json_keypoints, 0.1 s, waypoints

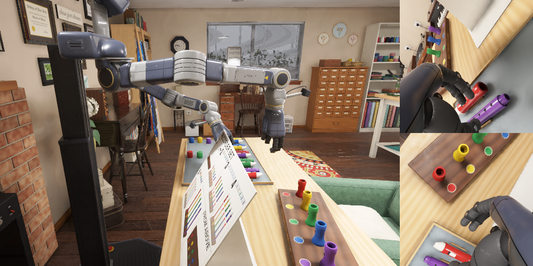R 620 -386 206, 20 58 -79, -26 -74 -62, 53, tips 15 12 125, 24 80 126, 6 81 125, -10 40 66, -21 39 60. L 515 -196 93, 38 -14 -91, 22 97 -6, 29, tips 15 -25 124, 24 -69 125, 6 -69 125, -10 -40 66, -21 -39 60. Base. Camera 116 -1131 496, 27 92 -29, 96 -28 -1
{"right": {"points": [596.0, -455.3, 300.1, 629.6, -358.2, 228.1, 610.6, -412.9, 182.9], "thumb": [14.7, 12.4, 124.6], "index": [23.8, 80.4, 125.8], "middle": [6.1, 81.2, 125.0], "ring": [-9.7, 40.2, 66.0], "little": [-21.5, 38.9, 59.8]}, "left": {"points": [469.1, -179.1, 203.0, 520.0, -172.2, 91.8, 509.3, -220.0, 94.8], "thumb": [15.2, -24.7, 124.0], "index": [23.7, -69.0, 125.3], "middle": [6.1, -68.7, 125.0], "ring": [-9.9, -40.2, 66.2], "little": [-21.3, -39.1, 59.7]}, "base": [0.0, 0.0, 0.000]}

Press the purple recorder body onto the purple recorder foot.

{"right": {"points": [595.4, -455.4, 300.2, 628.9, -358.1, 228.2, 609.9, -413.0, 182.9], "thumb": [14.8, 12.5, 124.7], "index": [23.8, 80.5, 125.8], "middle": [6.0, 81.3, 125.9], "ring": [-9.8, 40.3, 66.1], "little": [-21.3, 38.8, 59.8]}, "left": {"points": [471.9, -192.9, 174.0, 525.0, -189.7, 63.8, 512.4, -236.5, 67.0], "thumb": [15.4, -24.5, 124.0], "index": [23.6, -69.2, 125.3], "middle": [6.0, -68.4, 125.1], "ring": [-9.3, -40.2, 65.8], "little": [-21.4, -38.6, 59.1]}, "base": [0.1, 0.0, -0.001]}
